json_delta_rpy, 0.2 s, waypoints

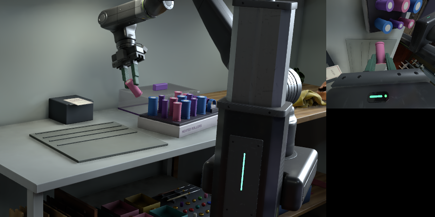R 231 518 159, -39 -38 -84, -11 -88 45, 27. Base. Camera -1404 -274 514, 90 37 -23, 39 -92 6

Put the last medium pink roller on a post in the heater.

{"arm": {"position": {"x": 32.6, "y": -20.1, "z": 15.1}, "rotation": {"roll": 5.5, "pitch": 7.1, "yaw": -2.2}, "grip": 0.00}, "base": {"forward": -0.3, "left": -0.1, "turn_left": 0.0}}
